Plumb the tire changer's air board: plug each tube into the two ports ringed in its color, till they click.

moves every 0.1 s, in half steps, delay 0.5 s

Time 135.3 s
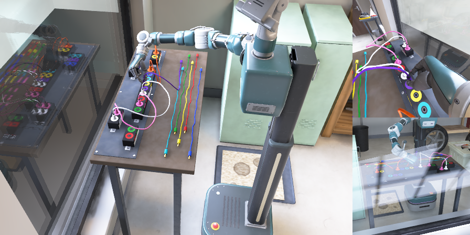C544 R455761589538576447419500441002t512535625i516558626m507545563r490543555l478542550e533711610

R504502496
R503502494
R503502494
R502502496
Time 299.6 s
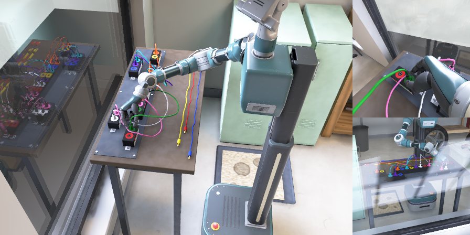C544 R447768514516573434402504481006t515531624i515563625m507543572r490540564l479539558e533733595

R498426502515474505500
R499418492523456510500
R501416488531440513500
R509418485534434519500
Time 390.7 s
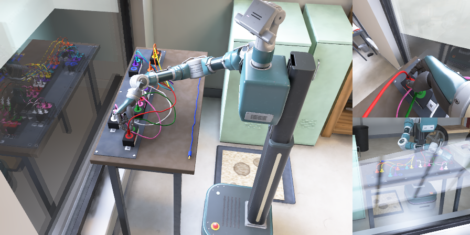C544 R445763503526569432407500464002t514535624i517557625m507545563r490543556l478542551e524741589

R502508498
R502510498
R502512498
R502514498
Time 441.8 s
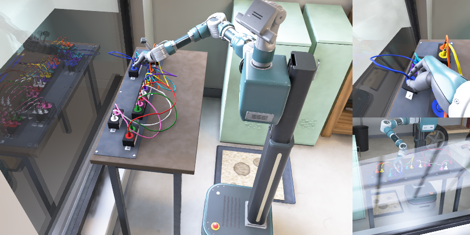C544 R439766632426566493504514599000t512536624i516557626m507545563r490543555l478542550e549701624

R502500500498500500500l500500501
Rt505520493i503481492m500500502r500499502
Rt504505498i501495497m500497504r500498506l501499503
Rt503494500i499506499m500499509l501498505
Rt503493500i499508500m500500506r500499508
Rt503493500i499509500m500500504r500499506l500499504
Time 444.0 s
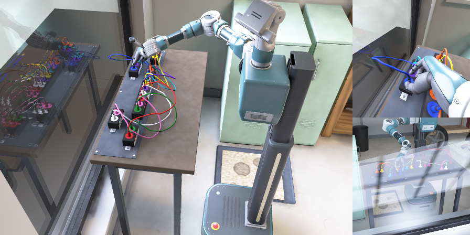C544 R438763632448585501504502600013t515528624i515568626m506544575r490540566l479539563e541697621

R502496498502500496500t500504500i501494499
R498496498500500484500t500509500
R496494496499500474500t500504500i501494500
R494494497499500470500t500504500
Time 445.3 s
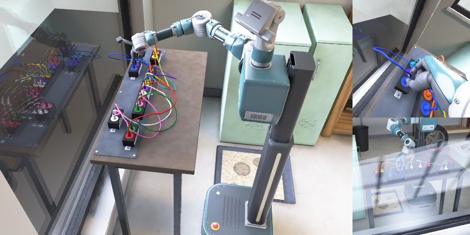C544 R438762632478598501504500600000t515538623i516555624m506544573r490540565l479539559e529694613

Rt501509497i501490497m500500497
Rt500504499i500495499m500500499r499502500l500501500
Rm500500501r499501501
Rm500500502l500500501
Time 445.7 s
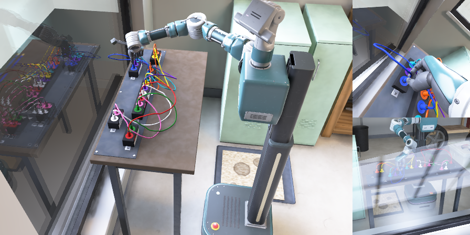C544 R437761632491600501503500600000t515540623i516555624m506544569r490540561l479539555e523694608

Rt501508498i501493498r500500501
R502504498i501492497m500500499r500500499
R502510498t501510497i501491497m500500497r500501498l500501498
R504516496t501507498i501494498
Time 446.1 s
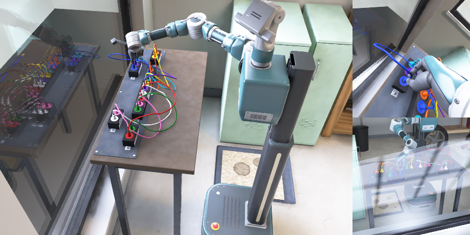C544 R438761632491600501503499600000t515538624i516555625m506544566r490541559l479540553e523694608

R504520496t501505499i501495499r500501498
R502524496t501504499i501496499r500500499
R502526496t500503499i500497499m500500501r500500501l501500501
R501524494t500503499m500500502r500499502l501499502
R503530494i500498499m500500503r500499503l501499503
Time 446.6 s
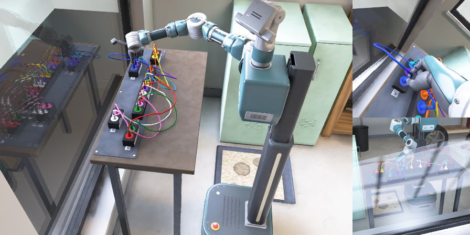C544 R437762632491600501503499600000t515538624i516555625m506544566r490542559l478540554e523694608

R503530494t500504499i500496499m500499503r500499503
R503532494t501506498i501494498r500500501
R503534494t501507498i501492498m500500499r500500499l500500499
hold
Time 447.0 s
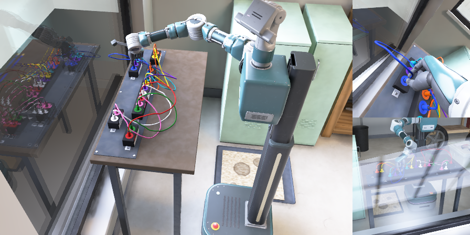C544 R437763632490600501504499600000t515537624i516556625m506544565r490542558l478541553e523695608

Rm500500499
hold
Ri501493498m500500501r500500501l500500501
R504518496t501502500i501498499m500500502e498498498
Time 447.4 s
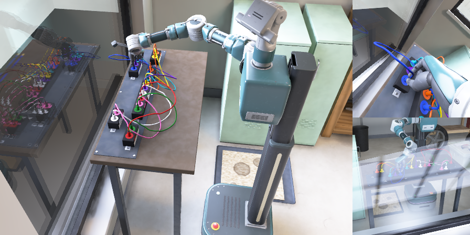C544 R437765632490599502504499600000t515538624i516556625m507543569r490541561l479540555e522696607

R502502500t500489501i499511501m500499503r500499503l501499502
R502496500t500478501i499521501m500500505r500499505l501499503
R502494498t500477500i499522500m500500505l501499503
R504488496m500500502l500500502
R506488497t500495499i500506499m499501502r500500501l500500501
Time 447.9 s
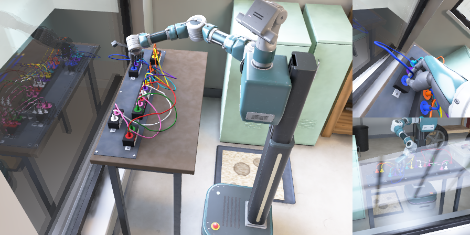C544 R437765632490599502504499600000t515538624i516556625m507544568r490541560l478540555e522696607

R504484498t500499500i499504500l500500501
R504476498
R506462497
R508450497m500499500
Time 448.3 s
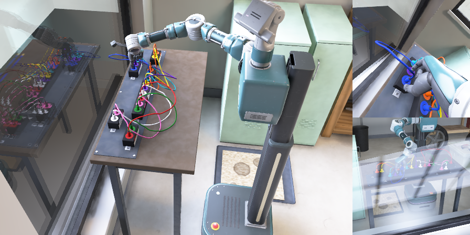C544 R437765632491600501503499600028t515517625i515576626m507543574r490540565l479539558e522695607

R506438497
R504428498
R502414496500502502500i500499500e504464500
R504398496i500498500e508454499
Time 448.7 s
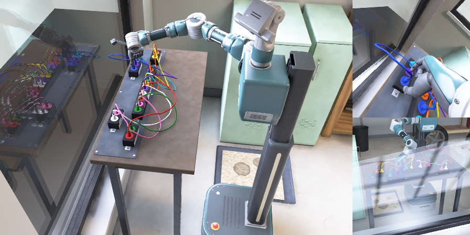C544 R437761632491600501503499600033t515514624i515580625m506544575r490540566l479539559e523694608

R512390499500500504500
R522392502
R550416513500500504500
R576444521
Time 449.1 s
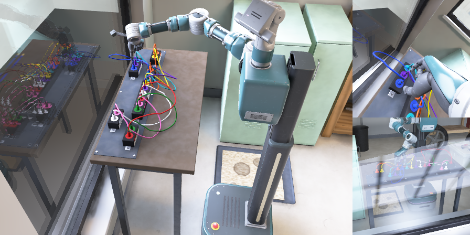C544 R438748632491600501503499600033t515514624i515581625m506543575r490540566l479539559e525689610

R599474531500500504500e596496557
R608490532e604506554
R610500532498500504500e609518550
R608502532e604524540
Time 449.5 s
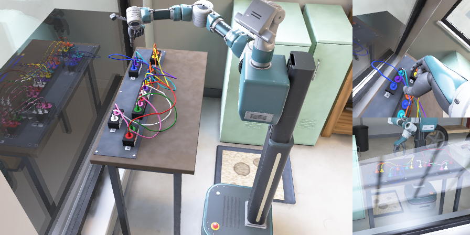C544 R440727633488599501504499600032t515514624i515579625m506543575r490540566l479539559e529680611

R608500532500500502500
R608500532500500502500
R601500528
R591502525500500502500
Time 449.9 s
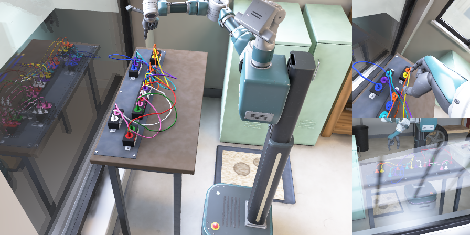C544 R460722639486599501504499600032t515514624i515579625m506543575r490540566l479539559e547678622

R568508519
R546514514
R522514504500500500500
hold
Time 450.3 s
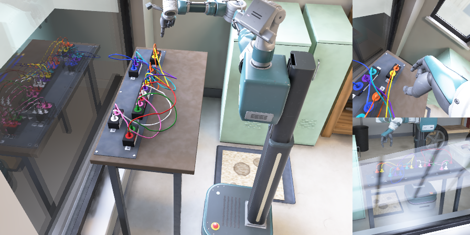C544 R482722646483599501504500600032t515514624i515579625m506543575r490540566l479539559e569684629

R504500498
R502498498
hold
hold
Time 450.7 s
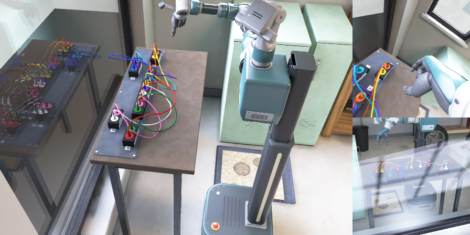C544 R494724650482598501504499600032t515514624i515579625m506543575r490540566l479539559e583690630

hold
hold
hold
hold
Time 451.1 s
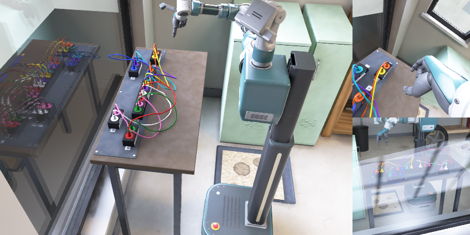C544 R494725651482598501504499600032t515514624i515579625m506543575r490540566l479539559e585691630

hold
hold
hold
hold
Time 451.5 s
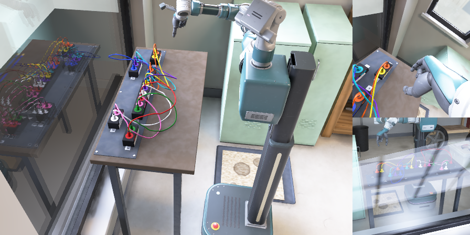C544 R494725651482598501504499600032t515514624i515579625m506543575r490540566l479539559e585691630

done
